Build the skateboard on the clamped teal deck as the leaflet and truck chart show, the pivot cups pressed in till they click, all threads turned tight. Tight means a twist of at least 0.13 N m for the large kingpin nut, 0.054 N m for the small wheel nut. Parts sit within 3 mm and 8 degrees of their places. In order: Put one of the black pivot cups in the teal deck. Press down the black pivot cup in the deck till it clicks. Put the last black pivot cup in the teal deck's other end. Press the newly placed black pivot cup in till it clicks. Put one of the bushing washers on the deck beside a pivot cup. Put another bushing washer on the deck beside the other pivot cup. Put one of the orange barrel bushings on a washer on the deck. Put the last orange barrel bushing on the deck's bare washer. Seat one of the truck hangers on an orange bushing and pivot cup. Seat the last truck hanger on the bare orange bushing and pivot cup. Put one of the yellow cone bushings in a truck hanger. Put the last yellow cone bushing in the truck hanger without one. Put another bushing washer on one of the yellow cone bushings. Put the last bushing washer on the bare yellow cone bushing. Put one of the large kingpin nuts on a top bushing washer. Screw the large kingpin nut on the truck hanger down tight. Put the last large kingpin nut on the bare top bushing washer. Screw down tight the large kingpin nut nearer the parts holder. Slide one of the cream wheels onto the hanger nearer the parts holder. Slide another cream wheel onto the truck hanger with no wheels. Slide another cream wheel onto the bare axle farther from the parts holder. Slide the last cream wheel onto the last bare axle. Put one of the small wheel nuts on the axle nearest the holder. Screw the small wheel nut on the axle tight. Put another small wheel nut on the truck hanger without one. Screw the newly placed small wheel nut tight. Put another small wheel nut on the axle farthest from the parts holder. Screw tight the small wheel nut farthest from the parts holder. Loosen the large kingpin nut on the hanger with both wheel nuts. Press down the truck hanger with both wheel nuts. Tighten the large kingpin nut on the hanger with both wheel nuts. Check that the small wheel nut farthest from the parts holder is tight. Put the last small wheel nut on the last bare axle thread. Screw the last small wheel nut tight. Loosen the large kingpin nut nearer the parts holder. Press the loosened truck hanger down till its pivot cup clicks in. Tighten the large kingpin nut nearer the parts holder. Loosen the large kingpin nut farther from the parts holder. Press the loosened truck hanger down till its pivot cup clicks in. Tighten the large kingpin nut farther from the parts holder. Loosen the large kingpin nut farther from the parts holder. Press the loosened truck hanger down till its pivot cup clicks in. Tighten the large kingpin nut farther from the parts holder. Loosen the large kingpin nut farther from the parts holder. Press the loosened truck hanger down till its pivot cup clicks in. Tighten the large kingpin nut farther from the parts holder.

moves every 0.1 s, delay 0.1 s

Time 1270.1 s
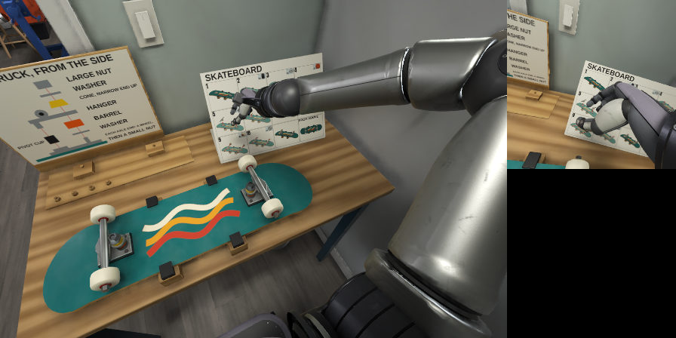C551 R487596368446584502479484596015t513520604i513558606m505537563r492534555e564528300 E475552

R505525445522434470500
R515526448517441472500
R521524453512449475500
R524520461508457479500
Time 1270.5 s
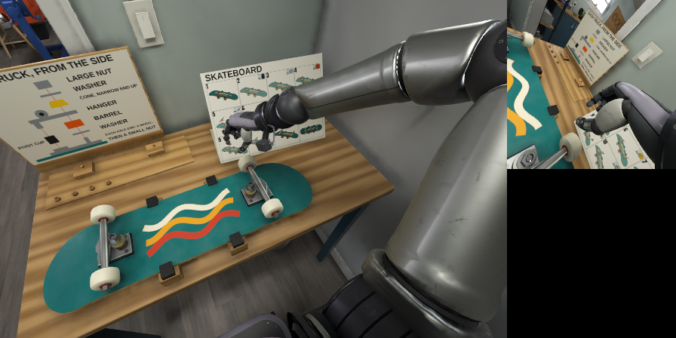C551 R490604350479598498415482549015t513520604i513558606m505537563r492534555e559522297 E475552

R523515469505466483500
R519511478502475488500
R512506486501485492500
hold
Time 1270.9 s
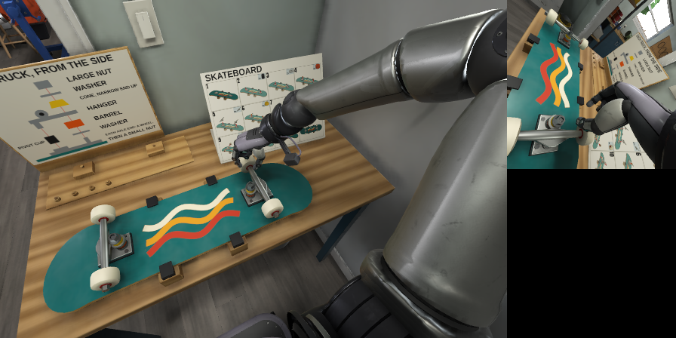C551 R498610340498600500401498513015t513520604i513558606m505537563r492534555e556519295 E475552

hold
R500500499
hold
hold
R499501499
